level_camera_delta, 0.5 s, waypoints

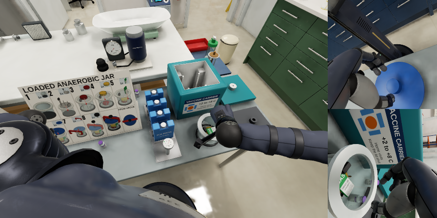R 251 521 299, 56 81 19, -27 -4 96, 22, tips 15 21 124, 15 73 126, 7 44 72, -10 41 61, -22 39 57. L -378 579 124, 0 100 0, -51 0 86, 47, tips 15 -16 124, 24 -78 125, 6 -78 125, -10 -41 66, -22 -39 60. Base. Camera 651, 0 82 57, 100 0 0

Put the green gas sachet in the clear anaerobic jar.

R497581500494502503501t500500500i500500500m500500501r500499504l501500502 L500500500500500500499t500500500i500500500r500500500l500501499 B500500500
